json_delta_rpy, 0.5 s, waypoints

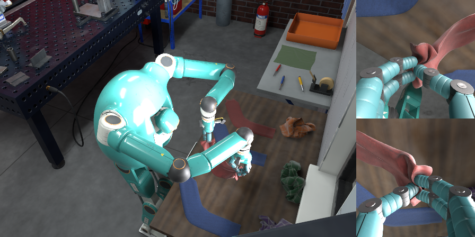R 513 -35 932, 0 0 -100, 100 -5 0, 0, tips 0 -5 142, 12 6 145, -12 6 145. L 315 88 932, 0 0 -100, 51 -86 0, 0, tips 0 6 142, 12 -6 145, -12 -7 145. Base. Camera 659 -871 2078, -33 63 -70, 90 42 -4

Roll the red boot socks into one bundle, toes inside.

{"right": {"position": {"x": 0.4, "y": -0.2, "z": 13.9}, "rotation": {"roll": -0.1, "pitch": 0.0, "yaw": 0.0}, "thumb": {"thumb_x": 0.0, "thumb_y": 16.2, "thumb_z": -9.3}, "index": {"index_x": 0.0, "index_y": -13.5, "index_z": -6.4}, "middle": {"middle_x": 0.0, "middle_y": -13.2, "middle_z": -6.7}}, "left": {"position": {"x": 0.0, "y": 1.0, "z": 13.6}, "rotation": {"roll": 0.1, "pitch": 0.1, "yaw": 0.0}, "thumb": {"thumb_x": 0.0, "thumb_y": -16.1, "thumb_z": -9.2}, "index": {"index_x": 0.0, "index_y": 13.3, "index_z": -6.3}, "middle": {"middle_x": 0.0, "middle_y": 13.7, "middle_z": -6.4}}, "base": {"forward": -0.1, "left": 0.0, "turn_left": 0.0}}
